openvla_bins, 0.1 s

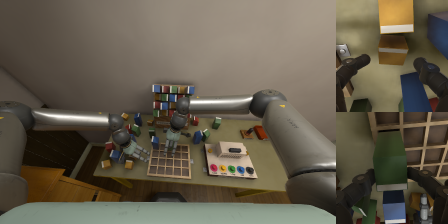R 11 184 702, -18 65 74, -7 74 -67, 34, tips 0 -28 145, 23 82 144, 0 24 146, -23 82 144. L -225 263 707, -1 65 76, -97 -20 16, 58, tips 0 39 145, 23 -103 129, 0 -37 146, -23 -103 129. Base. Camera 767, 0 -66 -75

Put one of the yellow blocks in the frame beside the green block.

128 128 129 129 128 127 39 128 128 128 128 128 128 128 128 128 128 128 128 128 132 132 128 128 128 80 128 125 128 128 128 128 128 131 128 128 128 128 128 128 128
